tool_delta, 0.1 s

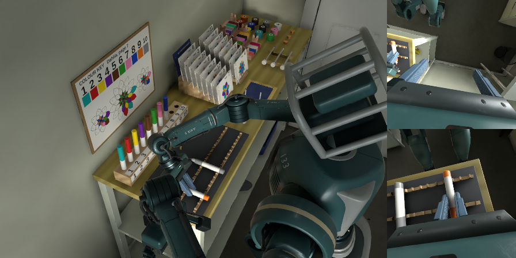R -7 1002 719, 50 82 -27, -46 -1 -89, 17. L -58 762 391, 0 100 0, -47 0 -89, 110. Base. Camera 1022, 0 70 71, 100 0 0

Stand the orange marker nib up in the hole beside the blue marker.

R501499499500500500483 L500500500 B500500500
